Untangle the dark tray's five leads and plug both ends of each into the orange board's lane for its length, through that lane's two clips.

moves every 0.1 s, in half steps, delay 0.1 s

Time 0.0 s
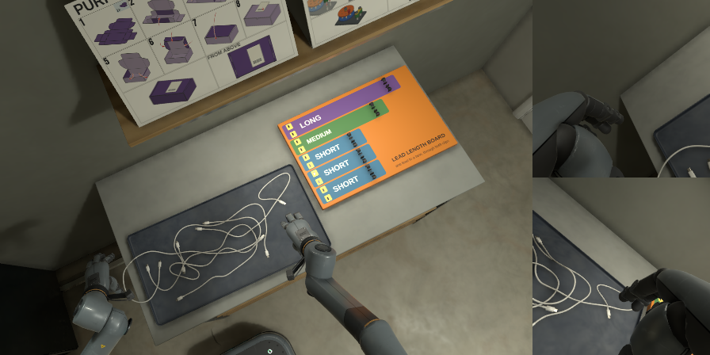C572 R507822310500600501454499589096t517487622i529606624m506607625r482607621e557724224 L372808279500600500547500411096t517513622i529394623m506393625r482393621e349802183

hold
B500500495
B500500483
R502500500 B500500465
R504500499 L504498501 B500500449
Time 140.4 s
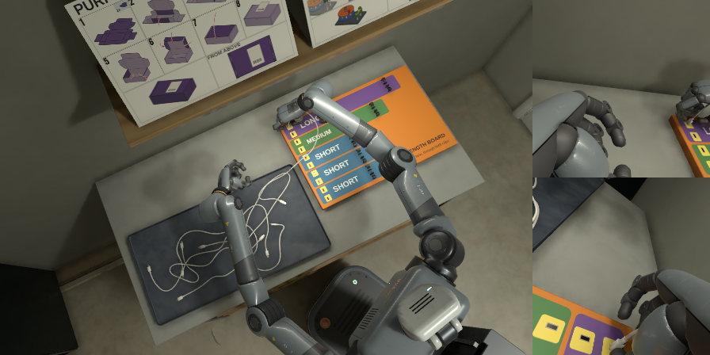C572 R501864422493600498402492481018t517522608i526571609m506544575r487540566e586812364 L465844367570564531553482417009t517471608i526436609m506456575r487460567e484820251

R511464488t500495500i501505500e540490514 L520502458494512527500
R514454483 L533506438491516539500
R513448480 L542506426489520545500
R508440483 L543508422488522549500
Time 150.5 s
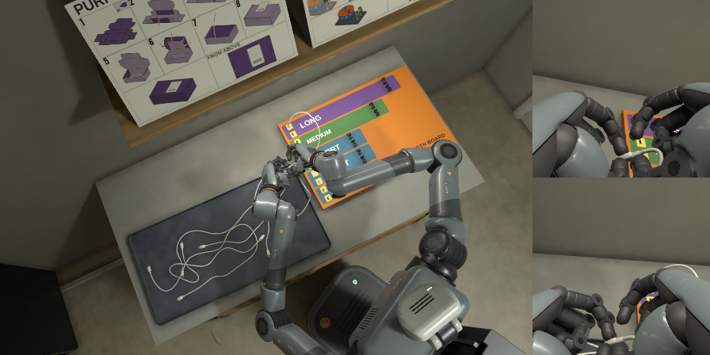C572 R504832372456587479484516597010t517528608i526564609m506544575r487540567e618807368 L501835370566563540562485423000t517464607i524447609m506455563r486458556e490834246

Rm500500501r500500501
Rt500501502i500497502m500500501r500500501
Ri500496501
Rt500503500i500495500
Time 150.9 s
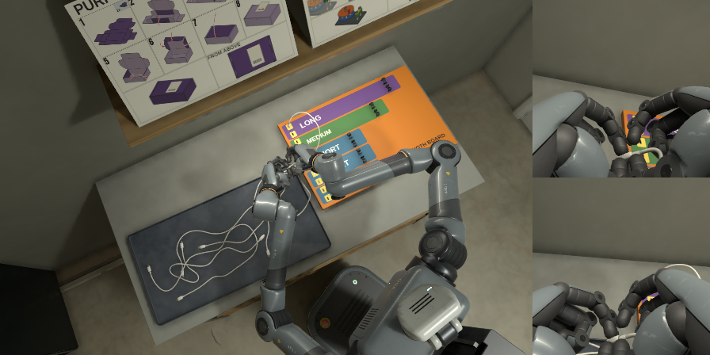C572 R504833372456588480484515598003t518532607i525559609m506544575r487540567e618807368 L501835370566563540562485423000t517464607i524447609m506455563r486458556e489834246

Rt500504500i500495500
Rt500500499i500495500
Rt500499500i500495500
Ri500495499
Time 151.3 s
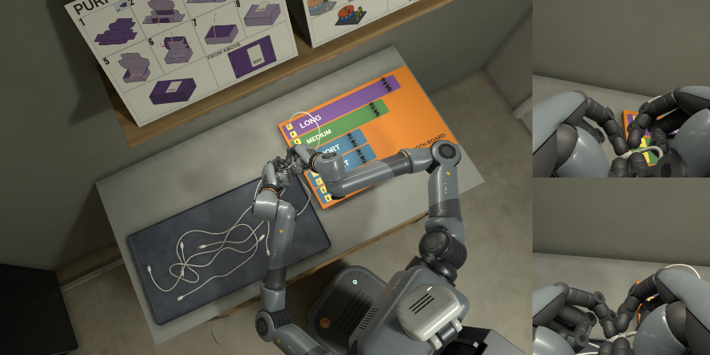C572 R504833372456588480484515598000t518534608i525554609m506544575r487540567e618807368 L501835370566563540562485423000t518464607i524447609m506455563r486458556e489834246

Ri500495499
Rt500504499i500497499
Rt501511496i499492495m500500497r500500498
Rt502517493i499488491r500500497
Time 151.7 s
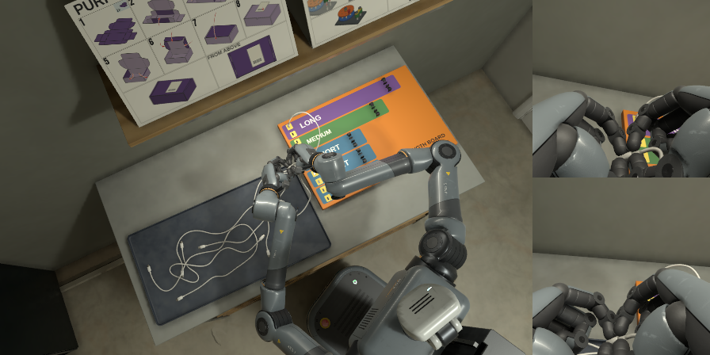C572 R504833372456588480484515598000t517532608i524550609m506544575r487540567e618807368 L501835370566563540562485423000t517464607i524447609m506455563r486458556e490834246

Rt503519490i499485488m500500497
Rt502514493i499488491m500500497r500500497
Rt501510495i499491494m500500497r500500497
Rt502511495i499490493m500500497
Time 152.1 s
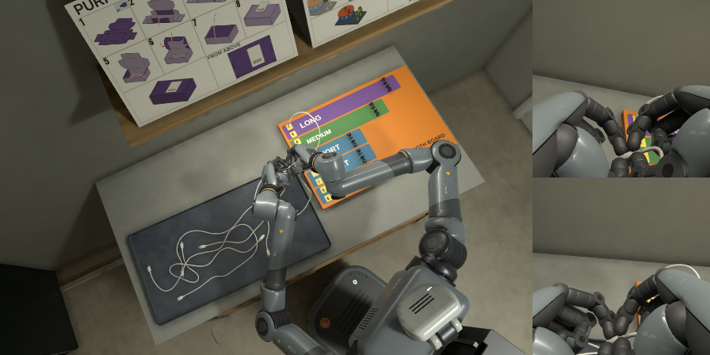C572 R504833372456588480484515598000t517534608i524551609m506544571r487540563e618807368 L501835370566563540562485423000t517464607i524447609m506455563r486458556e489834246

Rt502513494i499489492m500500497r500500497
Rt503514493i499487491m500500497
Rt503517491i499485489m500500497r500500497 Lt501492497i499508495
Rt504518490i499484487m500500497r500501497 Lt501497499i500503498
Rm500500497 Lt500501500i500499500
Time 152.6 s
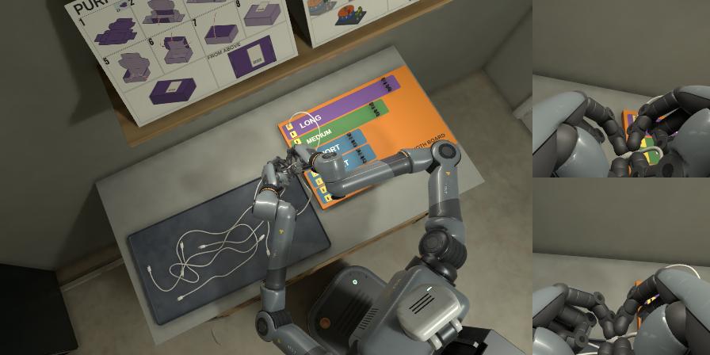C572 R504833372456588480484515598000t517534608i524551609m506544567r487540559e618807368 L501835370566563540562485423000t517464607i524447609m506455563r486458556e489834246

Lt500502500
Rt503518490m500501498r500501499 Lt500502500i500498500
Rt502514493i499487491 Lt500503500i500497500
Rt501510496i499491494r500501499 Lt500506500i501492500m500501502r500501502
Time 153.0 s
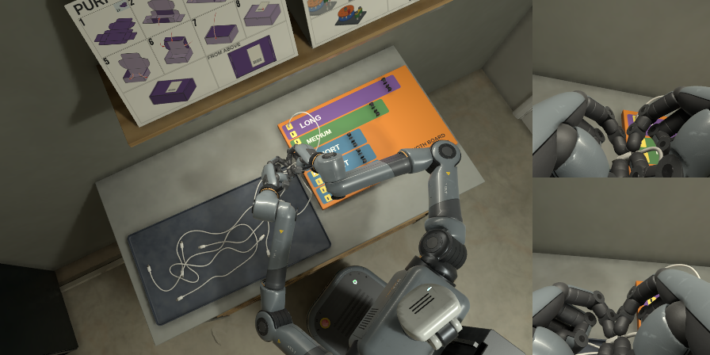C572 R504833372456588480484515598000t517535608i524551609m506544564r487541557e618807368 L501835370566563540562485423000t517466607i525446609m506455563r486458556e489834246

Rt502509496r500501499 Lt500507501i501488500m500501506r500501505
Lt500504500i501488499m500500507r500501505
R500500500 Lt500501500i501493499m500500506r500501505
Li500500501m500500506r500501505
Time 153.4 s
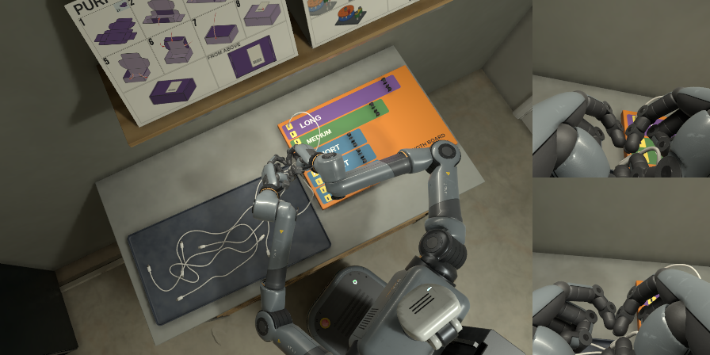C572 R504833372456588480484515598000t515535608i524551610m506545563r486543556e618807368 L501835370566563541562485423010t517472608i526435609m506456568r487459560e490834246

Li500503501m500501505r500501505
hold
Rt502507497r500500501
Rt502508497i499492495
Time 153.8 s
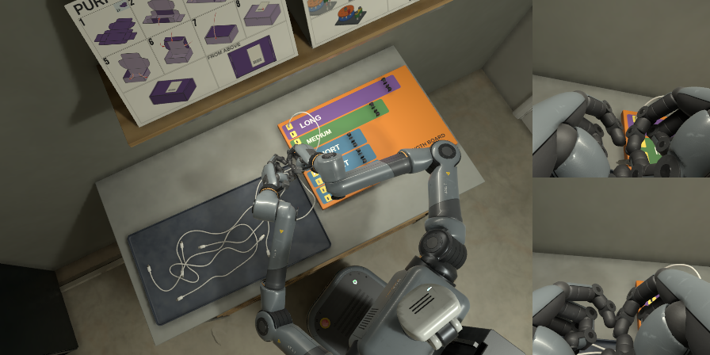C572 R504833372456588480484515598000t516538606i524547608m506545563r486543556e618807368 L501835370566563540562485423009t517472607i526435609m506456574r487460566e490834246

Rt502510496i499491494
Rt503512495i499489492
Rt503511495i499493494m500500501
Rt504510496r500500501
Rt503508497i499495496r500499500
Rt503505498i500496497m500501498r500501498
Rt502501499i500500499
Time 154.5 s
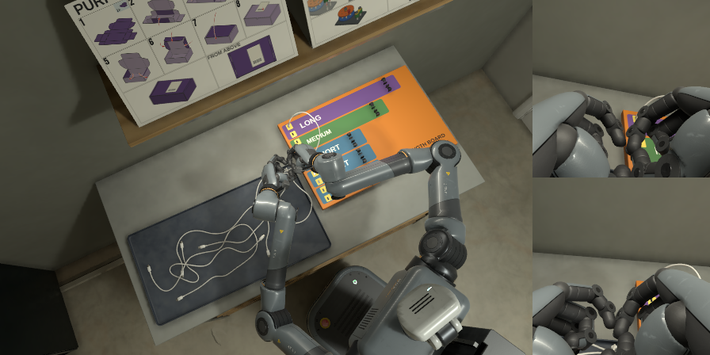C572 R504833372456588480484515598000t515541606i524547608m506545564r486543557e618807368 L501835370566563540562485423009t517472607i526436609m506457575r487460566e489834246

Rt501498500i500502500m500500499r500501499
Rm500499503r500499502
Rm500498504r500498504 L498498500
Rt501498500i500503500m500499505r500498504 L486486490
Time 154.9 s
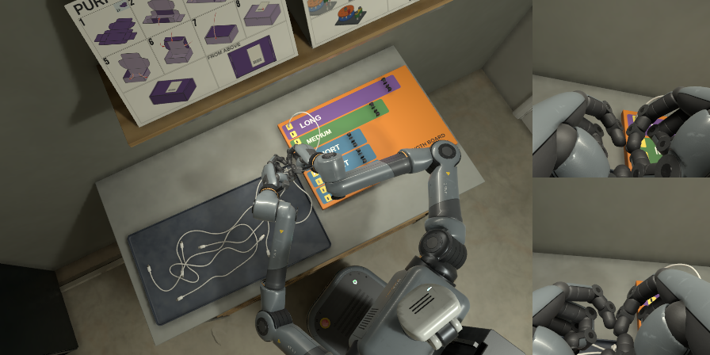C572 R504833372456588480484515598000t516538607i524550608m506545564r486543556e618807368 L501835370566563540562485423009t517472607i526436609m506457575r487460566e489834246

Rt501492501i501510501m500500506r500499505 L468472480
Rt500488501i501515501m500500506r500499506 L450482468
R500500500t500489501i501514501m500500506r500500506 L438504457498502500500e474494463
R513502507t500494500i501508500m500499505r500499505 L431528451496504499500
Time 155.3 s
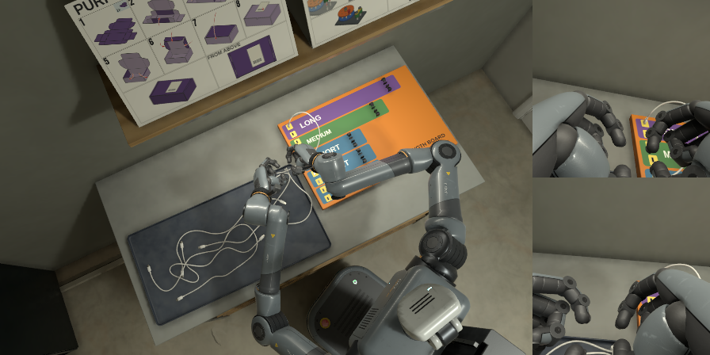C572 R504833372456588480484515598007t516530607i525561609m506544571r487541563e618807368 L493832365566563540562485423009t517472607i526436609m506457575r487460567e487833243

R527504517 L428542450498506500500
R524510518506492493500 L430550450498506500500
R512516519511482486500t501501500i500499500 L433550453498504501500
R495526519518470477500 L443540462498504501500
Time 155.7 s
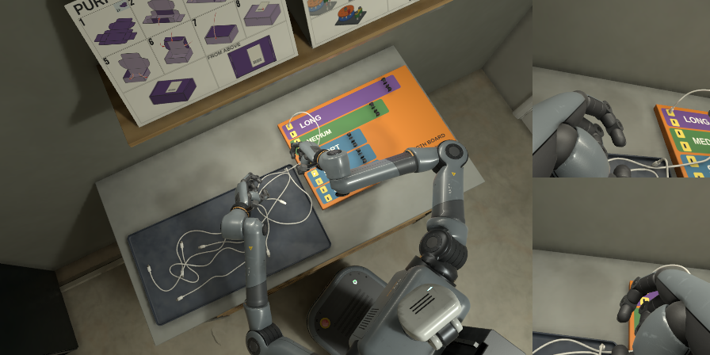C572 R508834375460590481480512597012t517526607i526567609m506543575r487540567e622805367 L477841354568564537559484421009t517472607i526436609m506457575r487460567e483834234

R483536519524462469500 L457530471498504500500
R479540520529458466500 L477516484
R481540520526458467500 L491506494
R486534517523466473500
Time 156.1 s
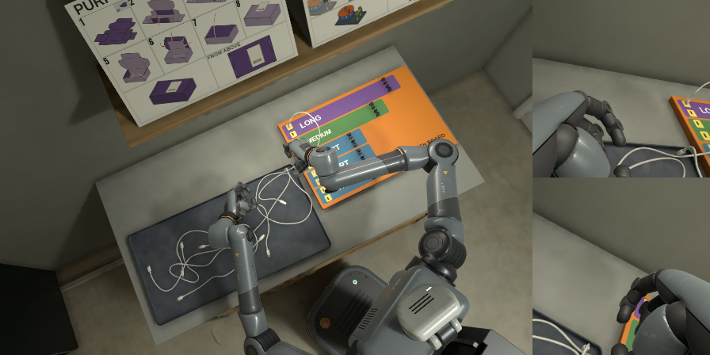C572 R506843380487599490455503589011t517527607i526566609m506543575r487540567e616806368 L469847349568564535557483420009t517472607i526436609m506457575r487460567e481835229

R491524512517474479500
R495514505509486490500
R498504500503494497500
hold
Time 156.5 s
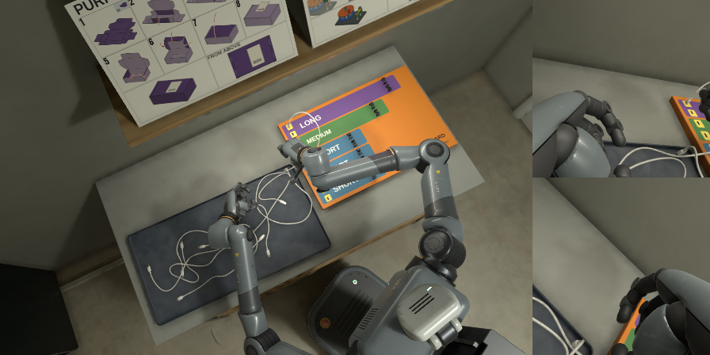C572 R504848383501600498441502581011t517527607i526566609m506543575r487540567e610806369 L469847348568564535557483420009t517472607i526436609m506457575r487460567e481835229

hold
R493508496504514501500e484502500 L483500492
R486516490511528498500 L465500482
R479520485515536497500 L453500474
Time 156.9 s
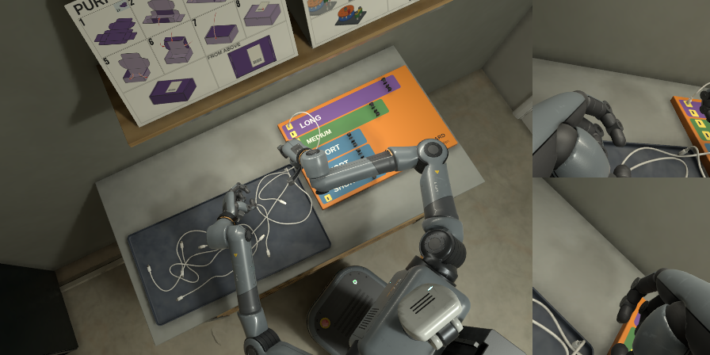C572 R504849382501600501447500584011t517527607i526566609m506543575r487540567e609806369 L467846347568565535557483420009t517472607i526436609m506457575r487460567e481835229

R474522479517542496500 L449500473
R476526482517546496500 L458500478
R477526484517546496500 L469500482
R482524488515538497500 L485500492
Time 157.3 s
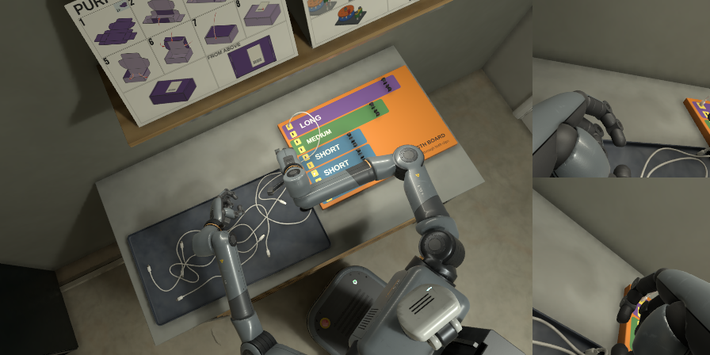C572 R498854379506599512476490597011t517527607i526566609m506543575r487540567e594812366 L457847342568564535557483420009t517472607i526436609m506457575r487460567e479833227

R488524491511528498500
R493530496506514499500
R494536501502504499500e489508493
R499538504
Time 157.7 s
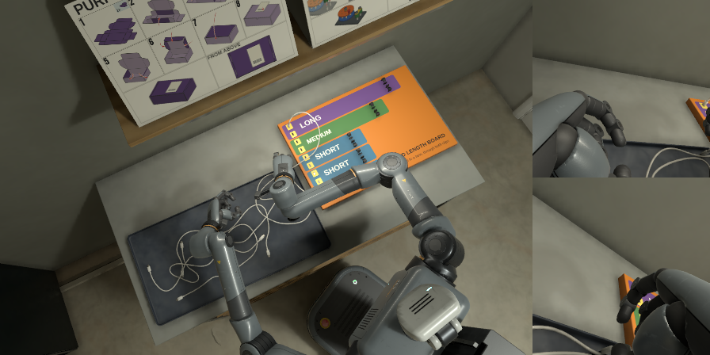C572 R496859378510598517493484598011t517527607i526566609m506543575r487540567e583817362 L456847342568564535557483420009t517472607i526436609m506457575r487460567e479832227

R504532507
R512522511
R518510512 L500498500
R513502507
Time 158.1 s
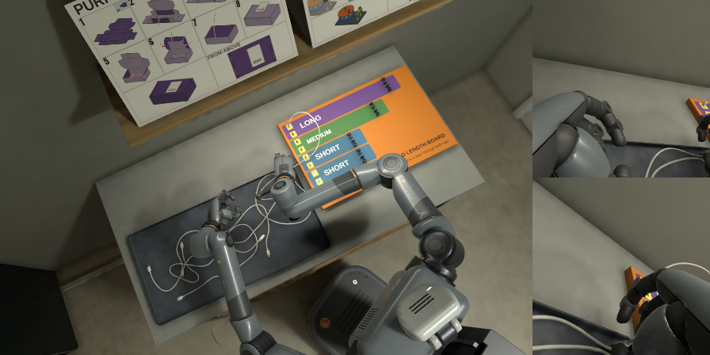C572 R498866380511598517493483598011t517527607i526566609m506543575r487540567e584819361 L456847342568564535557483420009t517472607i526436609m506457575r487460567e479832227

hold
R500500500
hold
hold
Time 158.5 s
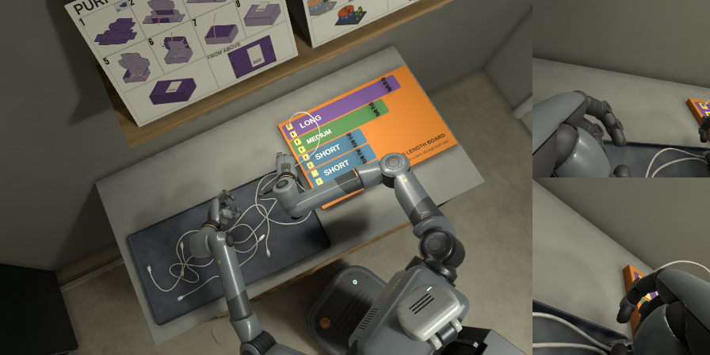C572 R499866380511598517493483598011t517527607i526566609m506543575r487540567e585819362 L456847342568564535557483420009t517472607i526436609m506457575r487460567e479832227

hold
R495496497
R489490495
R487486495
R491482494
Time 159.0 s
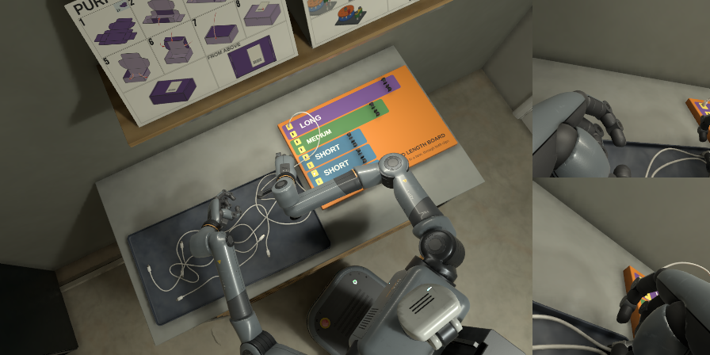C572 R497866380511598517493483598011t517527607i526566609m506543575r487540567e584819362 L456847342568564535557483420009t517472607i526436609m506457575r487460567e479832227

R495478497
R498474500
R502476500500496502500
R504478501498490501500
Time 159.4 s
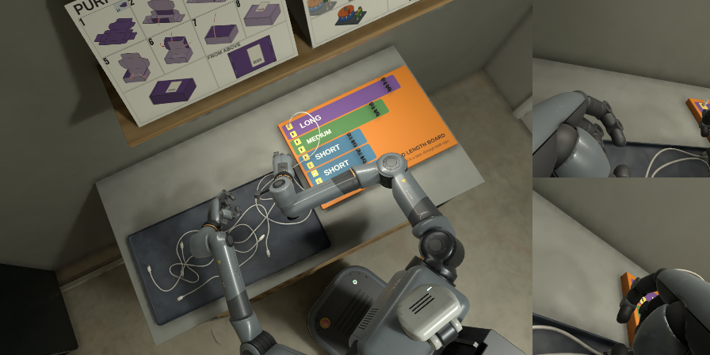C572 R496861379511598517493483598011t517527607i526566609m506543575r487540567e583817362 L456847342568564535557483420009t517472607i526436609m506457575r487460567e479832227

R507478504494478501500e533476518
R511476507490466500500e550472522
R514476510487456501500
R516476510487452501500
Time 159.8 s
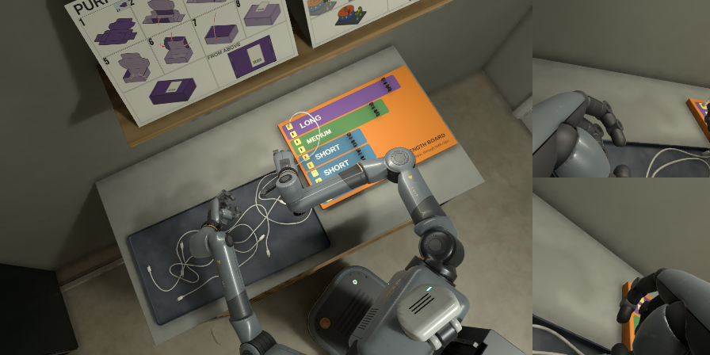C572 R497856380508599515477488597011t517527607i526566609m506543575r487540567e589813365 L456847342568564535557483420009t517472607i526436609m506457575r487460567e479832227

R516480512487452501500
R518486512487452501500
R520492513487452503500
R520494513487456503500
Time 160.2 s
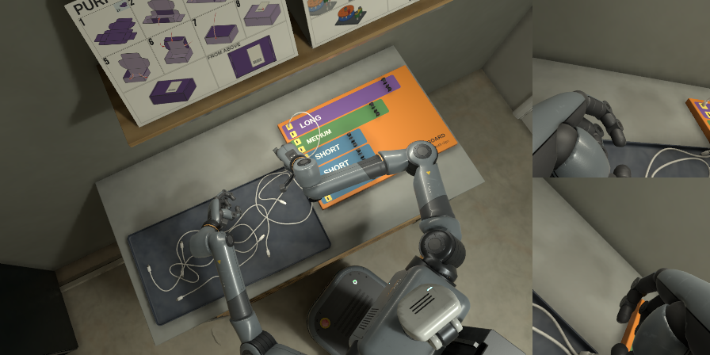C572 R500852382503600508448495585011t517527607i526566609m506543575r487540567e604808368 L456847342568564535557483420009t517472607i526436609m506457575r487460567e479832227

R516498512489464502500
R511500507492474500500
R505500503
hold
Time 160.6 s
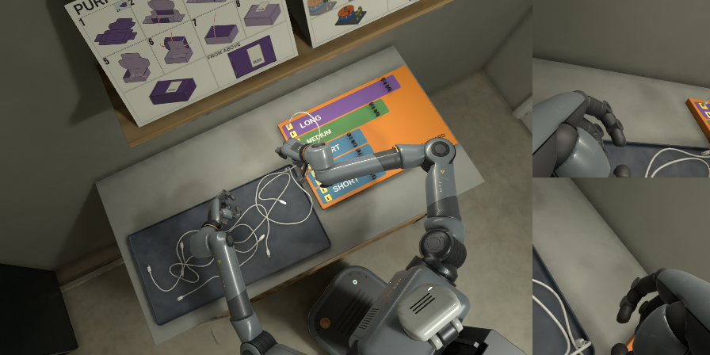C572 R504851384500600500423500564011t517527607i526566609m506543575r487540567e614804369 L456846342568564535557483420009t517472607i526436609m506457575r487460567e479832227

R500498500500500500500
hold
R500500500
hold
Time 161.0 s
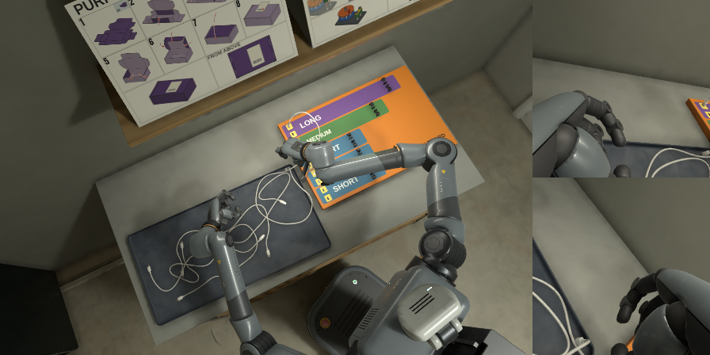C572 R504851384500600499422501563011t517527607i526566609m506543575r487540567e615804369 L456847342568564535557483420009t517472607i526436609m506457575r487460567e479832227

hold
hold
R500502498
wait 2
R500500500
hold
R498508501500492500500i500499500
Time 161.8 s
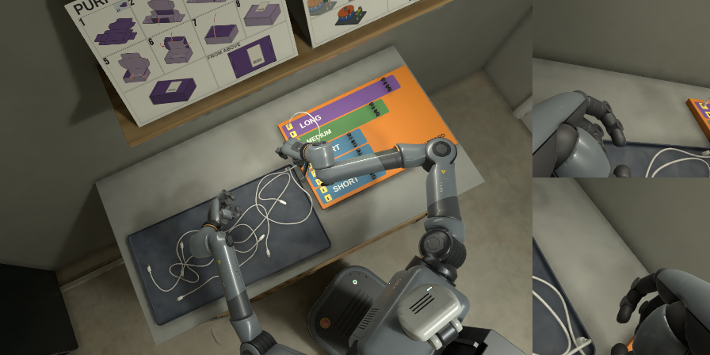C572 R504851384500600499422501563011t517527607i526566609m506543575r487540567e615804368 L456847342568564535557483420009t517472607i526436609m506457575r487460567e479832227

R493522504500480500500t500503499i500496499m500500498r500500498e502496500
R490532508500476500500t500501500i500499500m500501500r500500499e500502500
R492534508500480500500r500500501
R495534503500486500500m500500501r500500501
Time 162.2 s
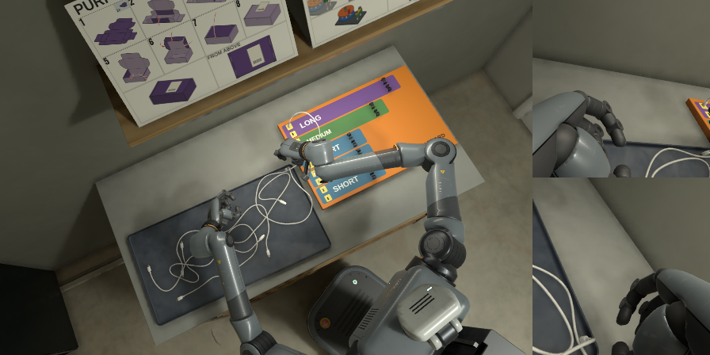C572 R502856385500600499415501552009t517529607i525563609m506544574r487540566e614804369 L456847342568564535557483420009t517472607i526436609m506457575r487460567e479832227

R498534501
R498532500
R497528495
R495520488
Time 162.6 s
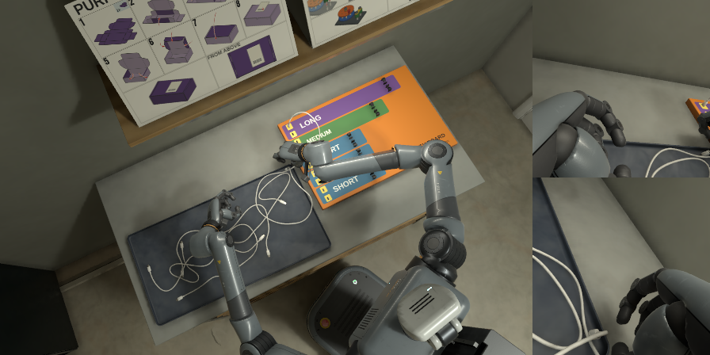C572 R502864386501600499412501548009t517528607i526564609m506544575r487540567e614807368 L456846342568564535557483420009t517472607i526436609m506457575r487460567e479832227

R493512484
R493504486
hold
hold
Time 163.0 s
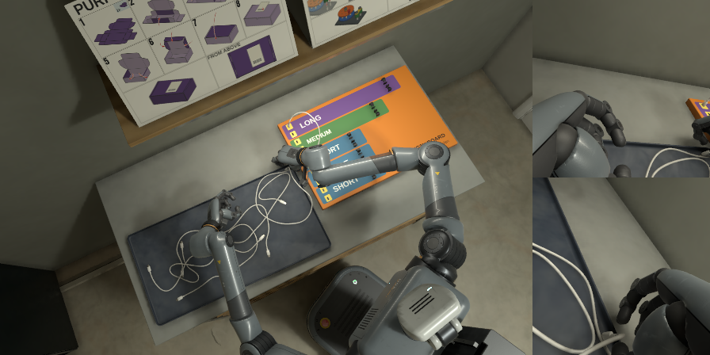C572 R500866383500600499412501548009t517528607i526564609m506544575r487540567e612810368 L456847342568564535557483420009t517472607i526436609m506457575r487460567e479832227

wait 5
R499500498i500499500
R497502495t500503499i500497499m500500499r500500499
R497502495t500502500i500498500m500501500r500500501
Rt500504500i500495500m500500501r500500501
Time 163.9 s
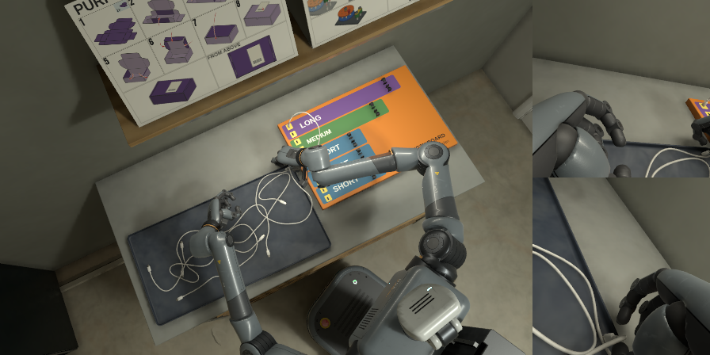C572 R500866382500600499412501548008t517529607i525563609m506544575r487540566e612810368 L456847342568564535557483420009t517472607i526436609m506457575r487460567e479832227

Rm500500501r500500501
Ri500495500
Rt500502500i500495500
Rt500503500i500495500
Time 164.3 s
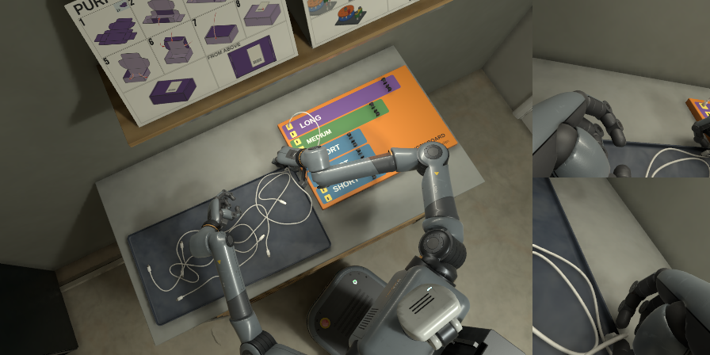C572 R500866382500600499412501548003t517532607i525559609m506544575r487540567e612810368 L456847342568564535557483420009t517472607i526436609m506457575r487460567e479832227

Rt500503500i500495500
Rt500504500i500495500
Rt500504500i500495500
Rt500504500i500501500
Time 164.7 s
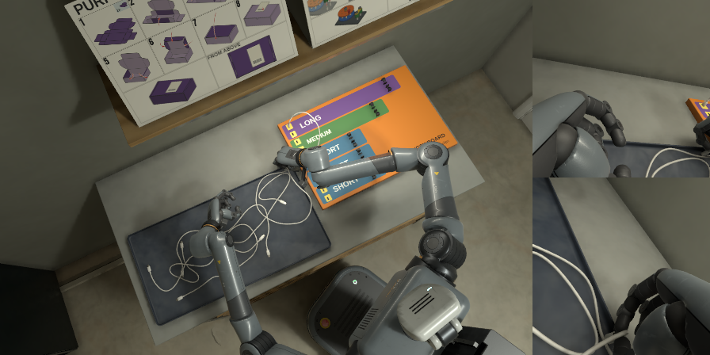C572 R500866382500600499412501548000t517535607i525553609m506544575r487540567e612810368 L456847342568564535557483420009t517472607i526436609m506457575r487460567e479832227

Rt501503499i500496498m500500499r500500499
Rt501506497i500493496m500500497r500500497
Rt501503498i500494497
Rt501504498m500500497r500500497
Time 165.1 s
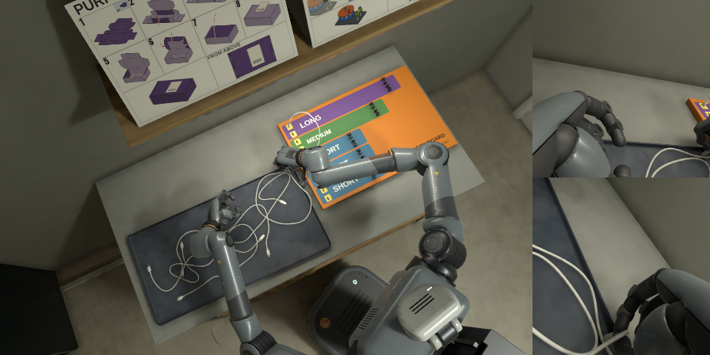C572 R500866382500600499412501548000t517536608i524553610m506544574r487540566e612810368 L456847342568564535557483420009t517472607i526436609m506457575r487460567e479832227

Ri500494497m500500497r500500497
Ri500495497m500500497r500500497
Rm500500497r500500497
Rm500500497r500500497
